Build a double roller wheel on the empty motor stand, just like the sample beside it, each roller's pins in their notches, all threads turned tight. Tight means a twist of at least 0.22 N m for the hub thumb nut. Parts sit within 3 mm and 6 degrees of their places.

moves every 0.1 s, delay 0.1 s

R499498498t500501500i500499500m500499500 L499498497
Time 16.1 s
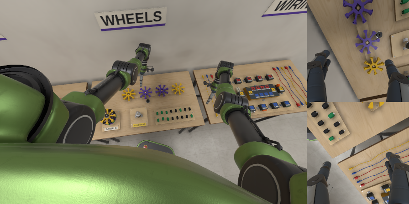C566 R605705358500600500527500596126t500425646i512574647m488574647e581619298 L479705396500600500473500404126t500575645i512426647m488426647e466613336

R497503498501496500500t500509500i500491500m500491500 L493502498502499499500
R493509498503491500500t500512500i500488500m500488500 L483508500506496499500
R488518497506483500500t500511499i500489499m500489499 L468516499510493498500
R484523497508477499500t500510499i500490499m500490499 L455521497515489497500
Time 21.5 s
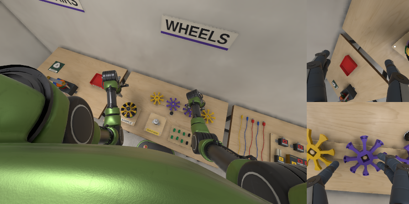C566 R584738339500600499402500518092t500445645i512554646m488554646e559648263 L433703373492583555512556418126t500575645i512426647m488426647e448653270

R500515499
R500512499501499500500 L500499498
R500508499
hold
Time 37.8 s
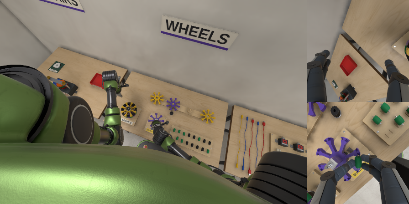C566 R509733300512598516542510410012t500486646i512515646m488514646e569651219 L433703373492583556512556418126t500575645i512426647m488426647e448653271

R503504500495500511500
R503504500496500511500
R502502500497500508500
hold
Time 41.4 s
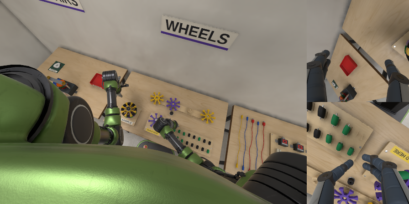C566 R535737298513599502402513483020t500481646i512518647m488518647e558653229 L433703373492583556512556418126t500575645i512426647m488426647e448653271

R518509498500535499500
R515511499500530499500
R511516498500522500500
R507515499500513500500
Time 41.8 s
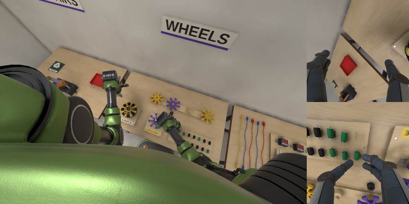C566 R541741298513599497404514525020t500481646i512518647m488518647e554653234 L433703373492583555512556418126t500575645i512426647m488426647e448653271

R503510498500506500500
R501503499
hold
hold
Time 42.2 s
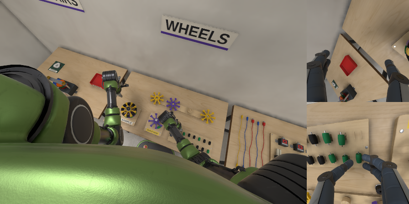C566 R542745298513599495408514536020t500481646i512518647m488518647e553653237 L433703373492583556512556418126t500575645i512426647m488426647e448653271

R501505499t500498500i500502500m500503500
R501511499
R501515499m500502500
R500514499
R500509499
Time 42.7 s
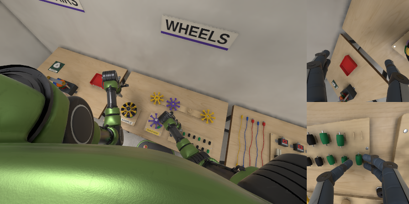C566 R543748298513599495408514536024t500479646i512520647m488520647e552653239 L433703373492583556512556418126t500575645i512426647m488426647e448653271

R500504499
hold
Ri500501500
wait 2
Ri500501500
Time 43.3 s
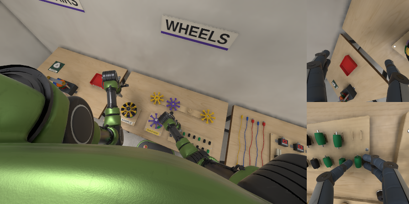C566 R543750298513599495408514536024t500479646i512520647m488520647e552653240 L433703373492583555512556418126t500575645i512426647m488426647e448653271

hold
R500501500
Ri500501500
hold
R501500499i500502500
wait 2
Rt500506500i500497501m500496501
hold
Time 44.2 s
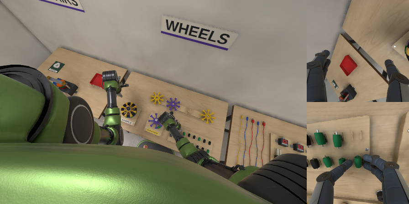C566 R543750298513599495408514536025t500479646i512521646m488520646e551653240 L433703373492583555512556418126t500575645i512426647m488426647e448653271

Rt500506500i500496500m500495500
Rt500506500i500494500m500494500
Rt500506500m500494500
Rt500502500i500499500m500499500
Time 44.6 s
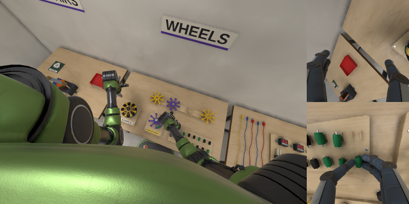C566 R543750298513599495408514536014t500485646i512517647m488516647e552653240 L433703373492583556512556418126t500575645i512426647m488426647e448653271

Rt500504497i500498498m500496498
Rt500508496i500495497m500494497
Rt500510496i500493498m500492497
Rt500508497i500493498
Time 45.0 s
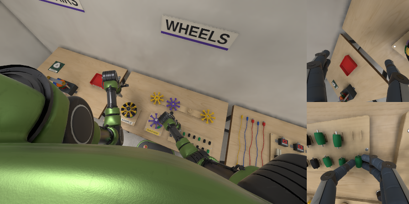C566 R543750298513599495408514536012t500487645i512516646m488516647e552653240 L433703373492583555512556418126t500575645i512426647m488426647e448653271

R500494499500499500500
R499483499500497500500
R492473499501491500500m500492497
R482469500503481500500
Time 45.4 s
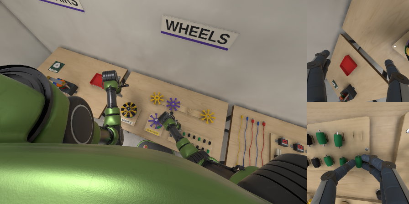C566 R543748298513599495407514535012t500487645i512516647m488516647e552653239 L433703373492583555512556418126t500575645i512426647m488426647e448653271

R473469500504473500500
R469470500505468500500
R467472500505466500500
R467475500505465501500
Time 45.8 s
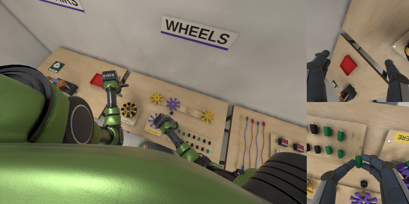C566 R535737299513599503401513508012t500487645i512516647m488515647e555653232 L433703373492583556512556418126t500575645i512426647m488426647e448653271

R467478500505465502500
R468482500504465502500
R468486500504466503500
R468490500504466503500
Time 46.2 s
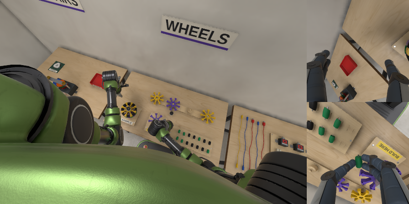C566 R523729299508599513406512467012t500487645i512516647m488515647e560653227 L433703373492583556512556418126t500575645i512426647m488426647e448653271

R468493500504465504500
R468496501503465504500
R469498501503466505500
R470500501503467505500
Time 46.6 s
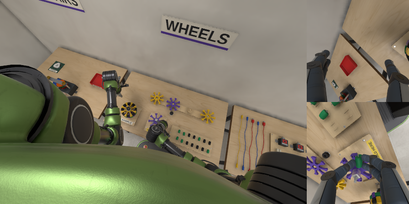C566 R511726300498598519428511432012t500487645i512516647m488515647e565653225 L433703373492583556512556418126t500575645i512426647m488426647e448653271

R475504500502473504500
R482511500501481503500
R490514499501489502500
R496510499
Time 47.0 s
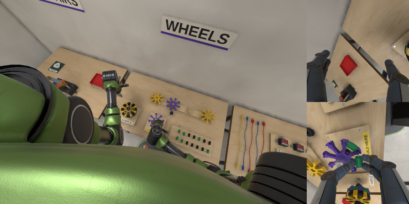C566 R501728300487597518455510412012t500487645i512516647m488515647e566652224 L433703373492583556512556418126t500575645i512426647m488426647e448653271

hold
hold
hold
hold
